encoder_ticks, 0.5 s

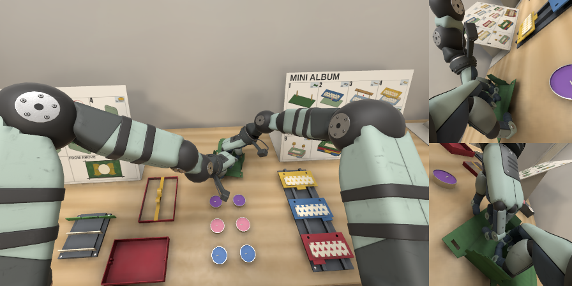R joints 118 4 9 73 -36 -38 -54, 550 -55 -3, -10 2 -99, 16 99 1, 0, tips 14 34 90, 17 41 91, 5 38 53, -8 36 47. L joints 124 8 48 113 25 24 -35, 493 -39 11, 20 -3 -98, -74 65 -17, 18, tips 15 -17 91, 14 -60 92, 5 -37 63, -9 -34 55. Torso joints 590. Base. Head 0 46. Camera 133 -1 525, 69 0 -72, 0 -100 0
3395,2096,2149,2881,1636,1619,1437,0,14,34,90,17,41,91,5,38,53,-8,36,47,3460,2144,2598,3335,2335,2325,1654,18,15,-17,91,14,-60,92,5,-37,63,-9,-34,55,590,0,0,2048,2048,2570

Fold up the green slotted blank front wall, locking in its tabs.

3362,2105,2173,2833,1638,1560,1474,0,17,50,79,19,27,79,5,38,53,-8,36,48,3452,2194,2529,3365,2113,2379,1257,15,12,-21,90,14,-60,91,5,-37,63,-8,-34,56,590,0,0,2048,2048,2571
